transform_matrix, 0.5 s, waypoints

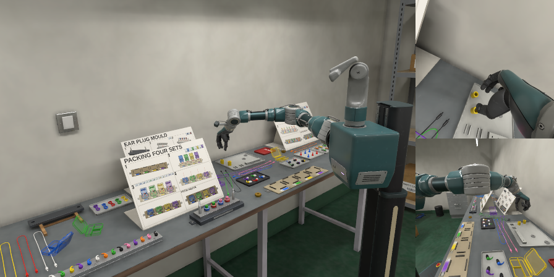R 511 -618 120, 0 1 -100, 46 -89 -1, 34, tips 15 22 125, 23 71 125, 6 72 125, -10 40 66, -21 39 60. Base. Camera 617 1096 668, -1 -96 -27, -100 2 -5
matrix: 0.888 0.460 -0.002 0.511 0.460 -0.888 0.014 -0.618 0.004 -0.013 -1.000 0.120; gripper: 0.034; thumb: 0.015 0.022 0.125; index: 0.023 0.071 0.125; middle: 0.006 0.072 0.125; ring: -0.010 0.040 0.066; little: -0.021 0.039 0.060
base: 0.000 0.000 0.000

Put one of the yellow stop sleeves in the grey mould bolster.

matrix: 0.905 0.426 0.002 0.515 0.426 -0.905 0.005 -0.654 0.004 -0.003 -1.000 0.055; index: 0.023 0.071 0.126; little: -0.021 0.039 0.059
